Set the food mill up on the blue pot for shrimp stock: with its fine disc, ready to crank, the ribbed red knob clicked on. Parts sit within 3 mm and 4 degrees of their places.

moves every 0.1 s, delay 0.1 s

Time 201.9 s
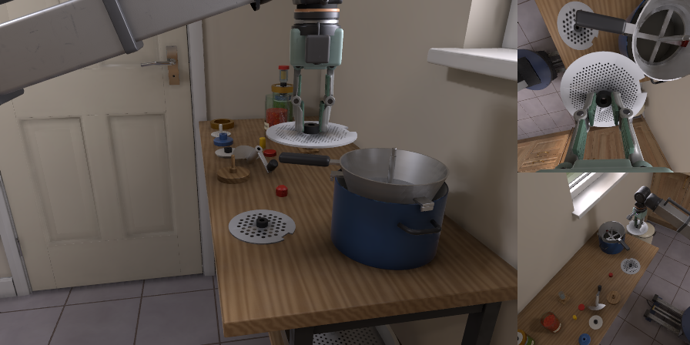C522 R526537399500600500599500489024e505487396

R559501529501521500500
R559512527501520500500
R557518526500519500500
R551524523500517500500
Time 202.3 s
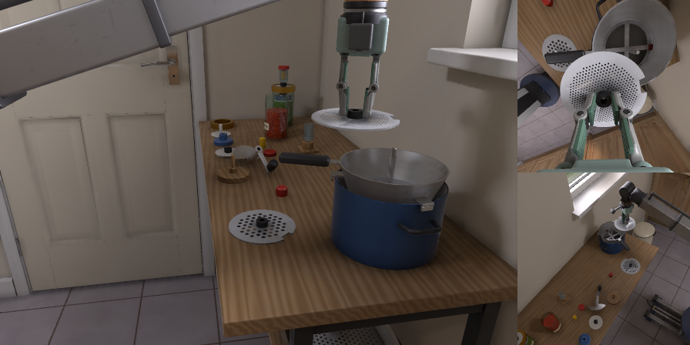C522 R544537407500600500595500468024e520487402

R543525520500514500500
R532525514500509499500
R522523509500505499500
R512516505
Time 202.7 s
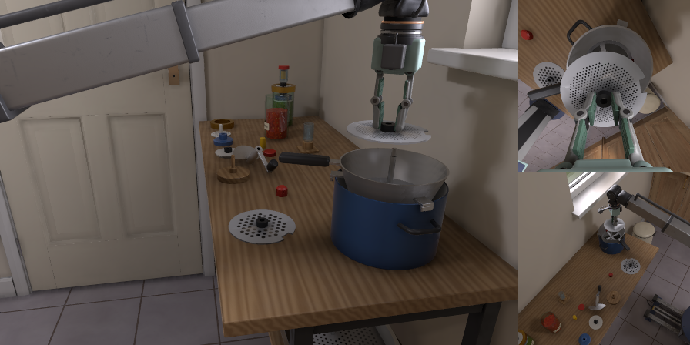C522 R560546415500600500587500451024e537495410

R506508502500501500500
hold
R500500500
hold
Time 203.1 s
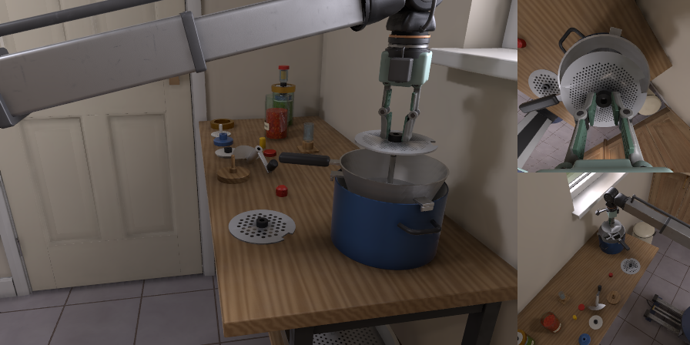C522 R562549416500600500587500450024e538497410

hold
R500502500
R500505500
R501508500
R500509500
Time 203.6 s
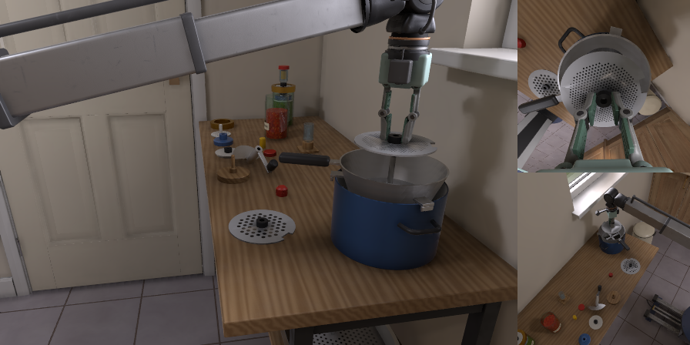C522 R562551416500600500587500450024e538499410

R500510499
R500511499
R500512500
R500514500
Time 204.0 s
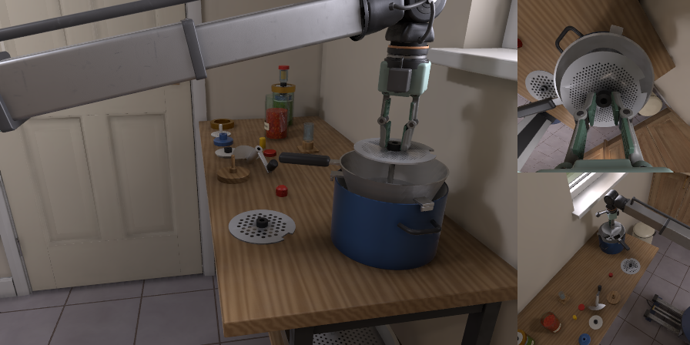C522 R562554415500600500587500450024e538501410

R500518500
R500522500
R500526500
R500529500
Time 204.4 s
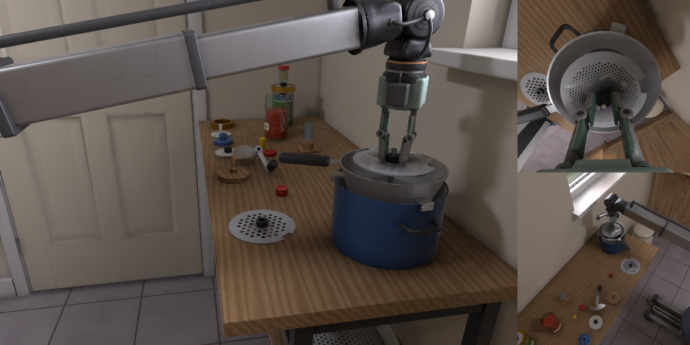C522 R562560415500600500587500450024e538506410

R500530500
R500529500
R500524500
R500520500
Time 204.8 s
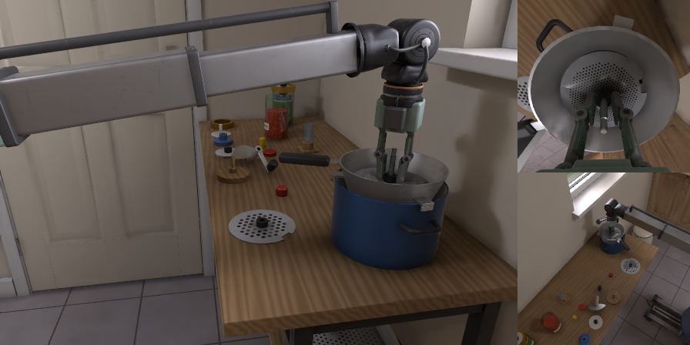C522 R562571415500600500587500450024e538517410

R500515500
R500512500
R500509500
R500508500
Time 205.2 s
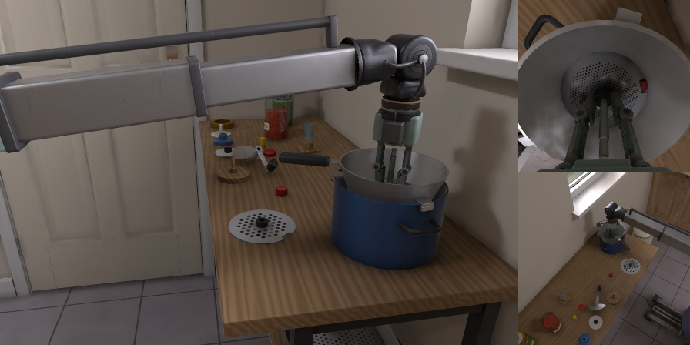C522 R562576415500600500587500450024e538521410

R500505500
hold
hold
R500501500500500500519
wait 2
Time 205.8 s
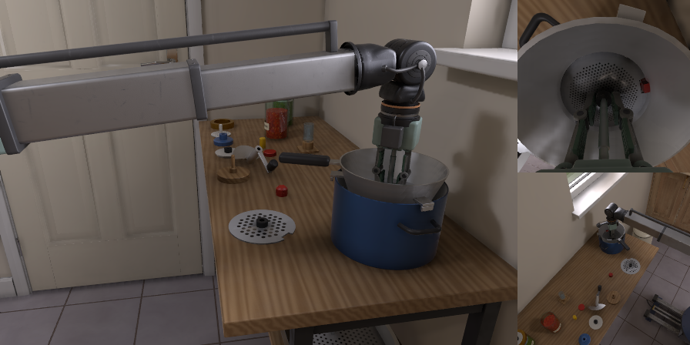C522 R562577415500600500587500450024e538522410

hold
hold
hold
R500497500
R500486500
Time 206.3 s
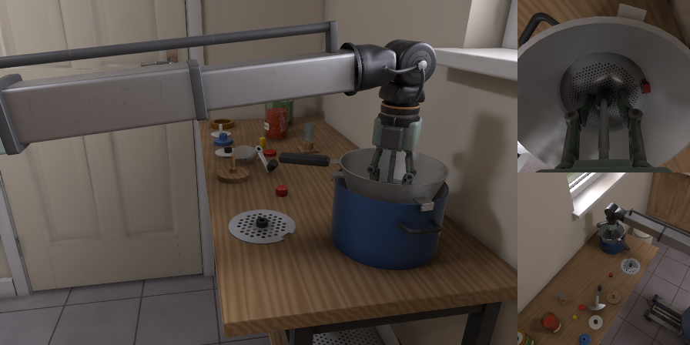C522 R562577415500600500587500450043e538522410

R500471500
R500454500
R499442502501498499500
R495439508503494498500
